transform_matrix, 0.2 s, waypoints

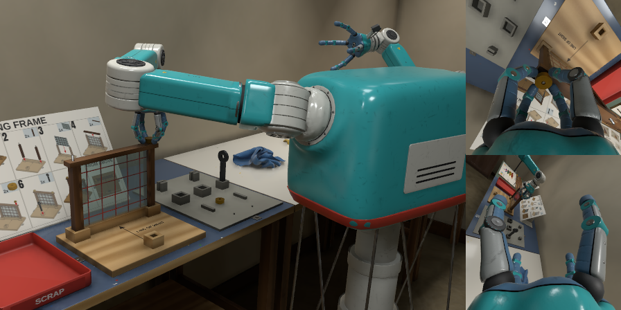R 497 -288 451, 10 99 -7, 99 -10 7, 126, tips 0 -73 123, 72 0 123, 0 72 123, -72 0 123. L 486 367 226, 0 0 -100, -99 -12 0, 28, tips 0 20 123, 21 0 123, 0 -21 123, -21 0 123. Base. Camera -737 916 599, 79 -53 -30, -55 -84 4
right matrix: -0.065 0.993 0.101 0.497 0.077 -0.096 0.992 -0.288 0.995 0.072 -0.070 0.451; gripper: 0.126; thumb: 0.000 -0.073 0.123; index: 0.072 0.000 0.123; middle: 0.000 0.072 0.123; ring: -0.072 0.000 0.123
left matrix: 0.120 -0.993 -0.001 0.486 -0.993 -0.120 0.001 0.367 -0.001 0.001 -1.000 0.226; gripper: 0.028; thumb: 0.000 0.020 0.123; index: 0.021 0.000 0.123; middle: 0.000 -0.021 0.123; ring: -0.021 0.000 0.123
base: 0.000 0.000 0.000

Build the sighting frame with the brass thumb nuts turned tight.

right matrix: -0.066 0.993 0.101 0.496 0.076 -0.096 0.992 -0.288 0.995 0.073 -0.070 0.451
left matrix: 0.591 -0.807 0.000 0.486 -0.807 -0.591 0.005 0.368 -0.004 -0.003 -1.000 0.227; gripper: 0.032; thumb: 0.000 0.022 0.122; index: 0.022 0.000 0.123; middle: 0.000 -0.022 0.123; ring: -0.022 0.000 0.123
